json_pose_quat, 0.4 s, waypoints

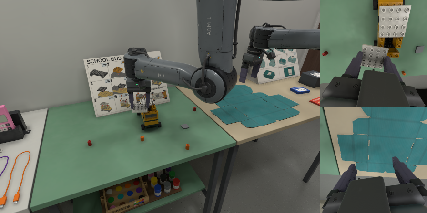R 170 -290 965, 0 0 -100, 0 -100 0, 94. L 338 249 917, 0 1 -100, -55 -83 -1, 56. Base. Camera -282 600 1332, 69 -51 -51, -60 -80 0
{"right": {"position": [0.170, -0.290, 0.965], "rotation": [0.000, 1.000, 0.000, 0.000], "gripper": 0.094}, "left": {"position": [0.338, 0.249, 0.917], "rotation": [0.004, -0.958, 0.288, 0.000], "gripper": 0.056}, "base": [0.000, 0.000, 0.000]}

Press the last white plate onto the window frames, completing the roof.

{"right": {"position": [0.170, -0.290, 0.966]}, "left": {"position": [0.335, 0.201, 0.911], "rotation": [0.000, -0.981, 0.195, -0.001], "gripper": 0.046}}
